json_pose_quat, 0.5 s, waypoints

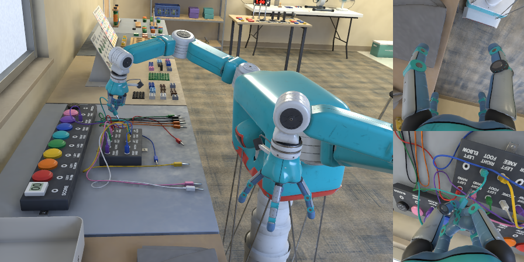R 547 -385 926, 12 -19 -97, 60 80 -8, 8, tips 0 -7 126, -12 0 96, 0 14 123, 18 0 76. L 234 458 1025, 0 0 -100, -50 -87 0, 126, tips 0 73 123, 73 0 123, 0 -73 123, -73 0 123. Base. Camera 577 1105 1506, -22 -89 -41, -98 21 6
{"right": {"position": [0.547, -0.385, 0.926], "rotation": [0.087, 0.308, 0.945, -0.072], "gripper": 0.008, "thumb": [0.000, -0.007, 0.126], "index": [-0.012, 0.000, 0.096], "middle": [0.000, 0.014, 0.123], "ring": [0.018, 0.000, 0.076]}, "left": {"position": [0.234, 0.458, 1.025], "rotation": [0.001, 0.966, -0.260, -0.001], "gripper": 0.126, "thumb": [0.000, 0.073, 0.123], "index": [0.073, 0.000, 0.123], "middle": [0.000, -0.073, 0.123], "ring": [-0.073, 0.000, 0.123]}, "base": [0.000, 0.000, 0.000]}

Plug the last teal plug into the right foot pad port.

{"right": {"position": [0.663, -0.359, 0.950], "rotation": [0.273, 0.389, 0.854, -0.212], "gripper": 0.000, "thumb": [0.000, 0.017, 0.109], "index": [-0.018, 0.000, 0.084], "middle": [0.000, -0.009, 0.109], "ring": [0.017, 0.000, 0.080]}}
